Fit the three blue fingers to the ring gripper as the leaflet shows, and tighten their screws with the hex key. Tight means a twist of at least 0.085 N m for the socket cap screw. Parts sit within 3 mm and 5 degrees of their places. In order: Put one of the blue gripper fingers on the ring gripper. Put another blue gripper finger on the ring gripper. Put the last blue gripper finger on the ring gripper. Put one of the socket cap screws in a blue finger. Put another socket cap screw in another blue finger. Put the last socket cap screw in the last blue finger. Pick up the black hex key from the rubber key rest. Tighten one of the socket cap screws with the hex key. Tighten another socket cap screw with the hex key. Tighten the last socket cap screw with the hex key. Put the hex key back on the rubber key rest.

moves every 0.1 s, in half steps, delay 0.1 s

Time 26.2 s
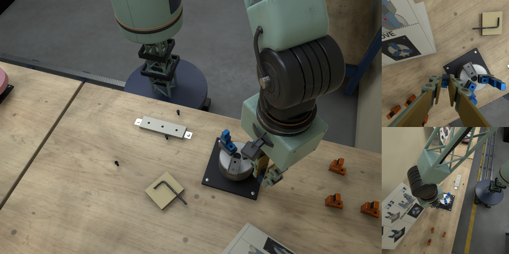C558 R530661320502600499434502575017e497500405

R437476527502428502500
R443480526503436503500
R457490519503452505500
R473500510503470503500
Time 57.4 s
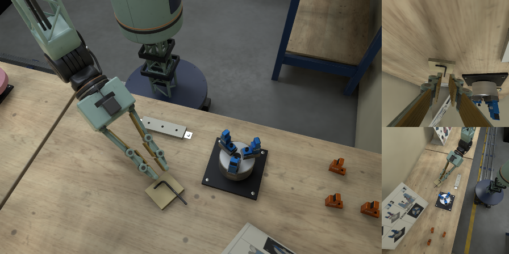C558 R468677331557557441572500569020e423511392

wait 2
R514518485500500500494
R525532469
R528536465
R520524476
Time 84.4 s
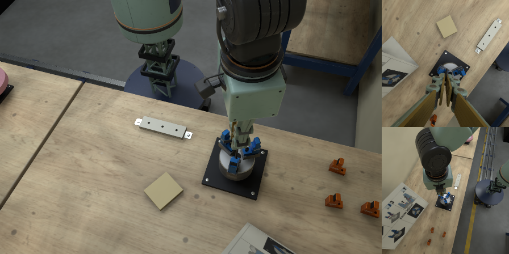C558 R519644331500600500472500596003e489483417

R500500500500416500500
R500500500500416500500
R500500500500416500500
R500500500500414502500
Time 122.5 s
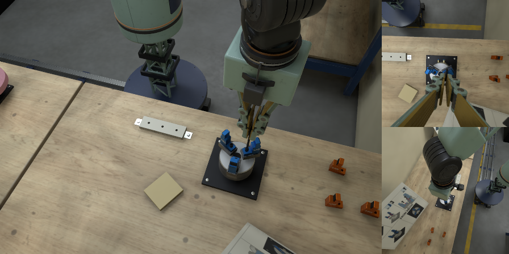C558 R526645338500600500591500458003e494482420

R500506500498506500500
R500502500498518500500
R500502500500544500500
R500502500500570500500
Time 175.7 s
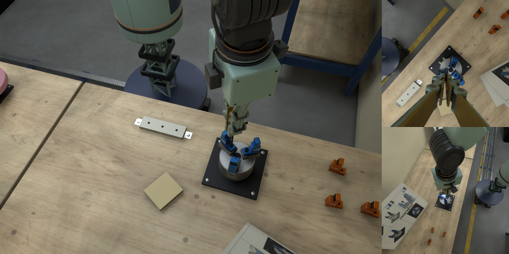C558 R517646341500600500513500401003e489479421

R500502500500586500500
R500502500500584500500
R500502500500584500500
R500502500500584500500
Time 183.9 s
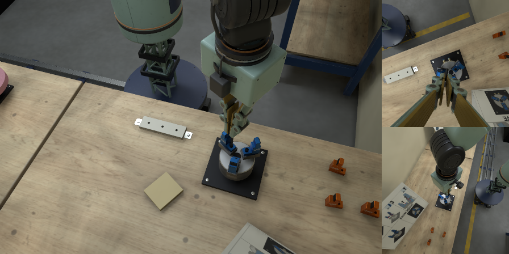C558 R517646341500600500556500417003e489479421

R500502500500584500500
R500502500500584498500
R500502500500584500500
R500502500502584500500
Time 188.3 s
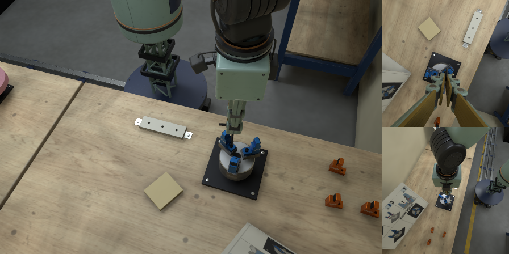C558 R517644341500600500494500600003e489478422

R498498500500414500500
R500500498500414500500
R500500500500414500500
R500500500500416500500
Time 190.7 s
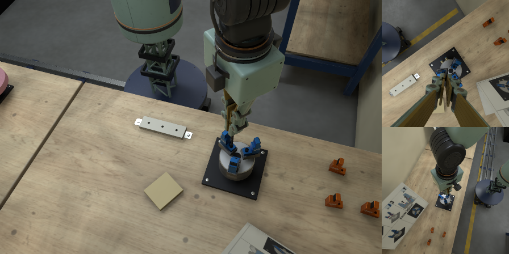C558 R517644341500600500561500421003e489478422

R500500500500422500500
R500500500500450500500
R500500500
hold
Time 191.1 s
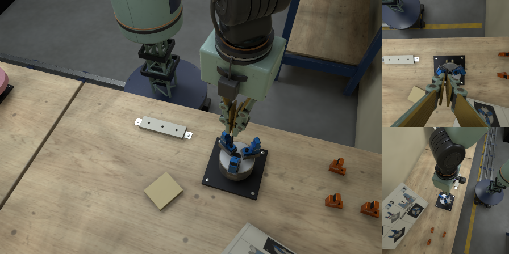C558 R517645341500600500590500456003e489478422

R500500500500500500500
R500500500
hold
R500502500
R500508500500498500500
R500510500
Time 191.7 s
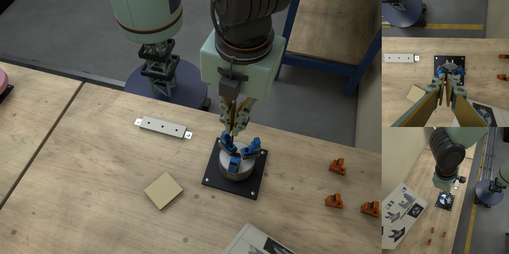C558 R517645341500600500590500457003e489479421

R500508500500502500500
R500504500500508500500
R500502500500518500500
R500502500500544500500
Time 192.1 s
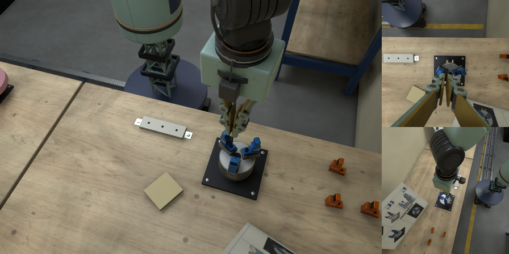C558 R517646341500600500589500454003e489479421

R500502500500570500500
R500502500500584500500
R500502500500588500500
R500502500500586500500
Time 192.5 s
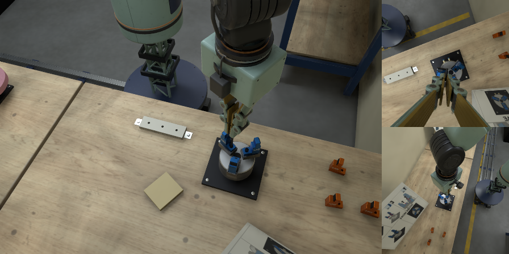C558 R517646341500600500555500417003e489479421

R500502500500586500500
R500502500500586500500
R500502500500586500500
R500502500500584500500
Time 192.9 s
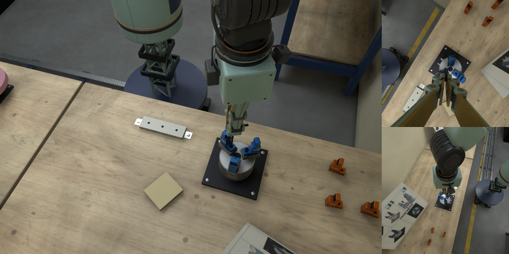C558 R517646341500600500495500400003e489479421

R500502500500584498500
R498502500500586498500
R500502500500586500500
R500502500500586500500
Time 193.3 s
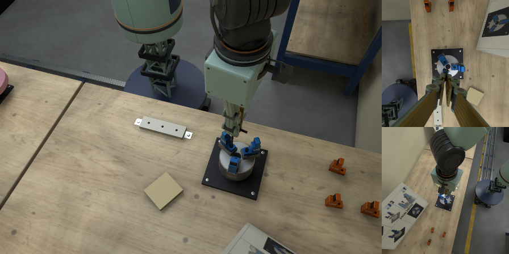C558 R517646341501600500438500422003e489479421

R500502500500584500500
R500502500500584500500
R500502500502586500500
R500502500500586500500
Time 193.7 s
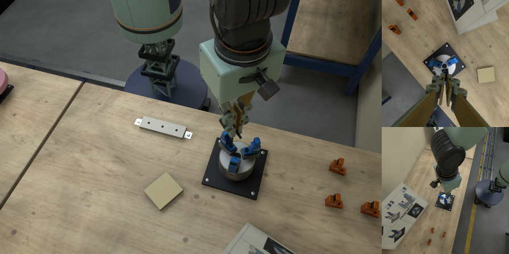C558 R517646341500600500404500472003e489479421

R500502502500586500500
R500502500500584500500
R500502500502584500500
R500502500500586500500
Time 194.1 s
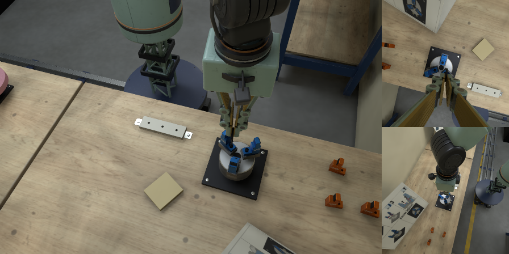C558 R517646341500600500406500534003e489479421

R500502502500586500500
R500502500500586498500
R500502500502584498500
R500502500500586498500
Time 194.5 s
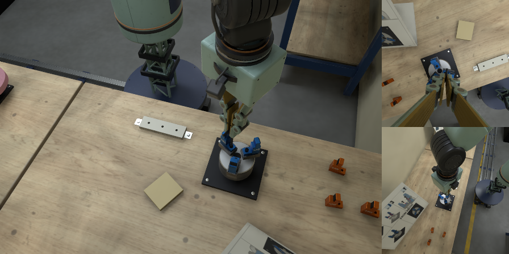C558 R517646341500600500444500583003e489479421

R500502500500586500500
R500500500500584500500
R500500500500584500500
R500500500500586498500
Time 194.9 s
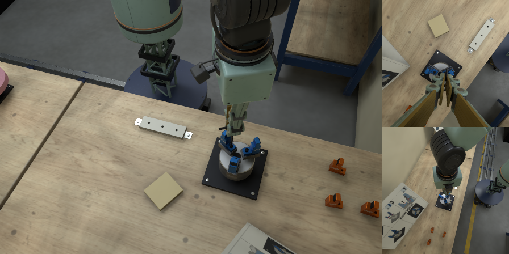C558 R517646341500600500502500600003e489479421

R500500500500588498500
R500500500500586500500
R500502500500580500500
R500502500498554500500
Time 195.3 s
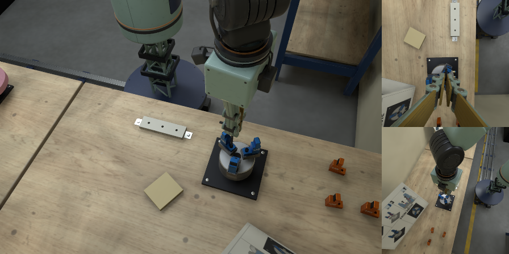C558 R517646341500600501559500581004e489479421

hold
hold
hold
R500502500498476502500
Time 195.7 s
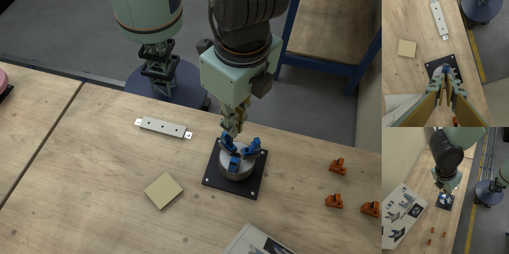C558 R517646341501600501571499570005e488479421

R500502500498454502500
R500502500498462502500
R500500500500484500500
R498500502499496496500
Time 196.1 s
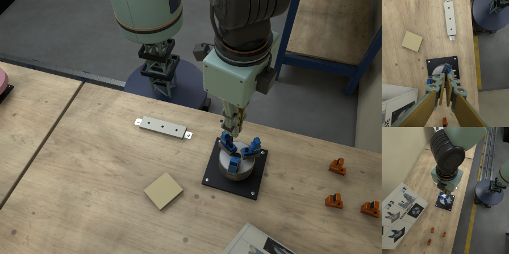C558 R517646341500600500553500585003e489479421

R493500503496500491500
R490500506494500490500
R491500504494500490500
hold
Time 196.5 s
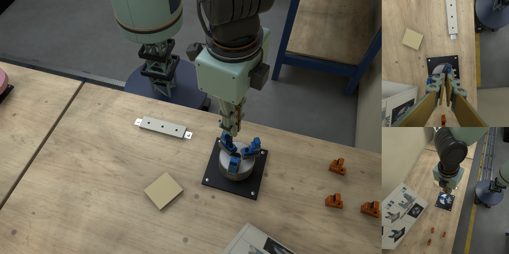C558 R516646342506600496553500585003e485476423

R498500500502500500514
R500500500503500503511
hold
hold
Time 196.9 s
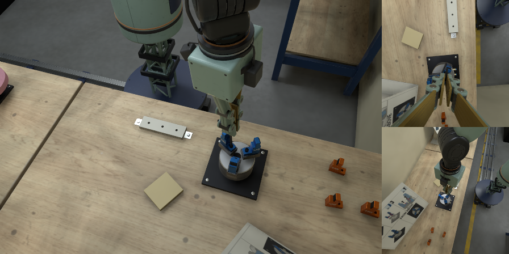C558 R515646342508600496553500585009e484476423

hold
hold
hold
hold
R498460502
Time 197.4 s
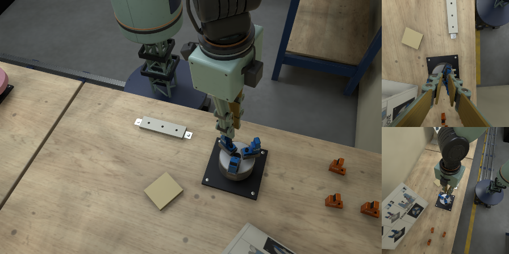C558 R515646342507600496553500585017e484476423

R493420503500496500507
R491408502502478500500
R493434496504456501500
R494474490508438500500
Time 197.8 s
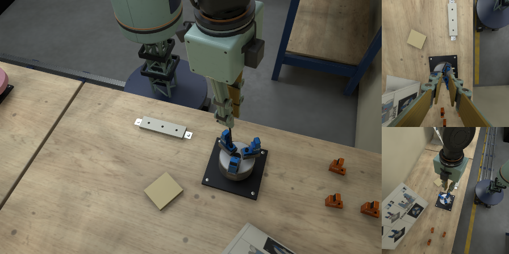C558 R514632343508600496544500590024e481469430

R493500492509430498500
R496518491507426495500
R496520491508424493500
R495514493506424491500
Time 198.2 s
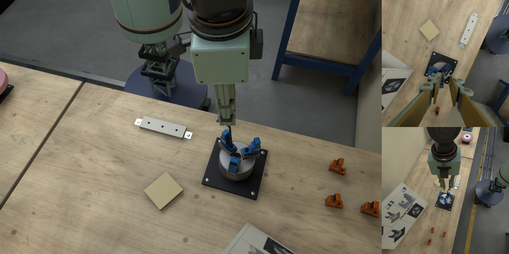C558 R513632341509599507488494599024e480474424

R496514491505426489500
R497514493503426486500
R497512493503426484500
R498512491504426482500
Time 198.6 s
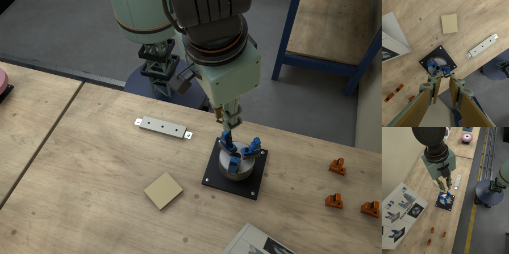C558 R512634339512598514443495582024e479480417

R498512491502426480500
R497510493500426480500
R497510495501426478500
R499510494499428475500
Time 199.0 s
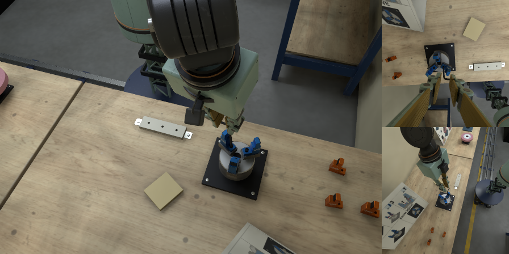C558 R512636338515596522409505541024e477486411

R498510491500428473500
R497508493498428471500
R500508492497428469500
R499506494495430466500
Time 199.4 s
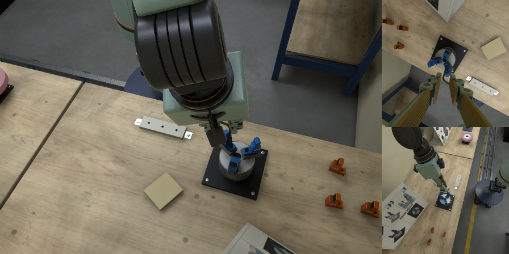C558 R511638336519593531403523489024e475492405

R499506494495430466500
R497506493494430464500
R497506493494430462500
R497504493493432459500
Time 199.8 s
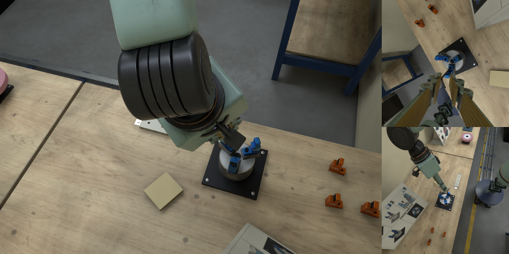C558 R511639335524589538430543443024e473499399

R497504493491432459500
R497502493489434457500
R497502493489436457500
R497502493488436454500
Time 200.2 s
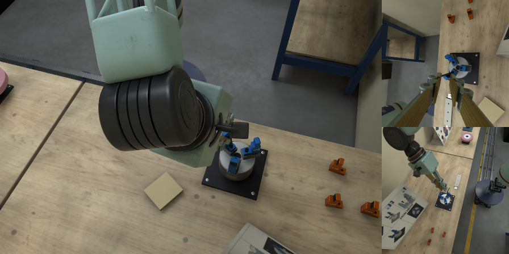C558 R510639334530584545480551417024e470506394

R497502493486436452500
R495500495486438452500
R495500493484440451500
R495500493483440449500
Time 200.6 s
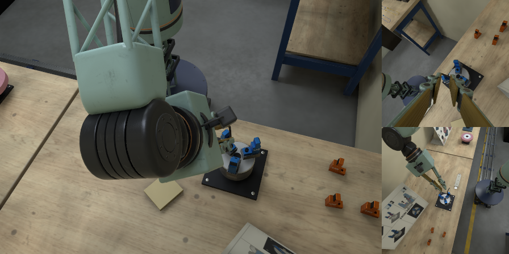C558 R510639332535579551535539415024e467513389

R493498492481440447500
R493498492481442447500
R493502494483446449500
R495518497486462460500
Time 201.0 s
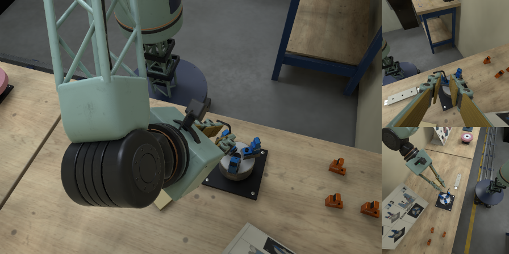C558 R508639330540573556577506437024e464520385

R497536497493478476500
R498528500496490489500
hold
hold
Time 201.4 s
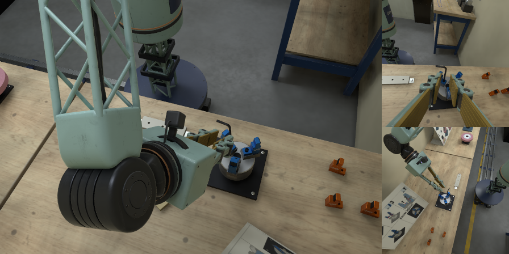C558 R508644330542569558586490450024e463525382

hold
R508514512500504500491
R515526526500506500500
R518530529500506500500
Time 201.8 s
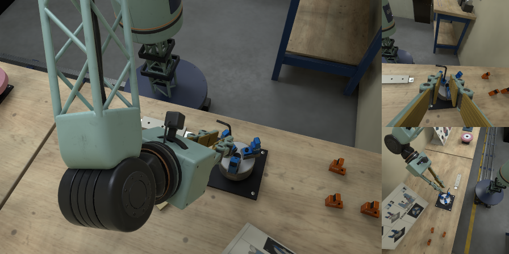C558 R509646332543569558585490448024e463524383

R516524522
R513520517
R511518515
hold
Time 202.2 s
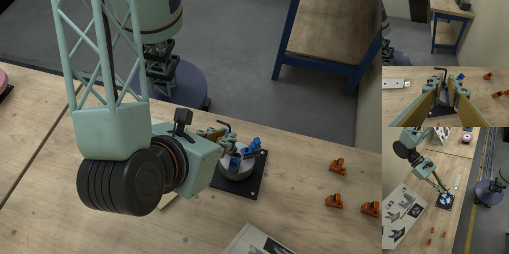C558 R512651336545569557584490447015e465523384

R502502502
hold
R500500500500500502485
hold
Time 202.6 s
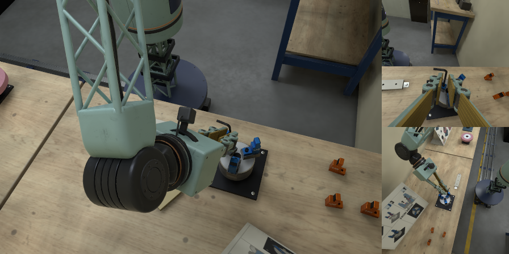C558 R512651337544569557584490447015e465523384

hold
hold
hold
hold
